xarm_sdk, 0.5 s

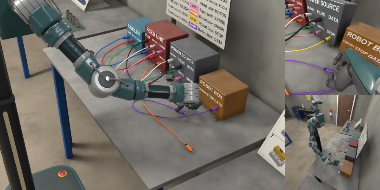R 566 -344 29, -15 40 -90, 93 38 1, 14, tips 17 26 106, 17 67 107, 7 43 74, -10 40 66, -22 39 59. Base. Camera -196 -1412 989, 39 73 -57, 88 -48 0
arm.set_servo_cartesian([566.3, -344.0, 29.5, 179.2, -25.4, 112.6])
arm.set_gripper_position(122)
arm.move_thumb(17.4, 26.4, 106.0)
arm.move_index(17.4, 66.8, 107.4)
arm.move_middle(6.6, 43.4, 74.0)
arm.move_ring(-9.7, 40.0, 65.9)
arm.move_little(-21.5, 39.2, 59.3)
base.move(0.0, 0.0, 0.0)

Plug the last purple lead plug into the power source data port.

arm.set_servo_cartesian([566.7, -342.5, -2.5, 180.8, -24.8, 111.2])
arm.set_gripper_position(9)
arm.move_thumb(17.5, 32.8, 105.0)
arm.move_index(18.1, 59.6, 105.1)
arm.move_middle(6.6, 44.1, 73.3)
arm.move_ring(-9.7, 40.0, 64.4)
arm.move_little(-21.3, 38.5, 58.7)
base.move(0.0, 0.2, 0.0)
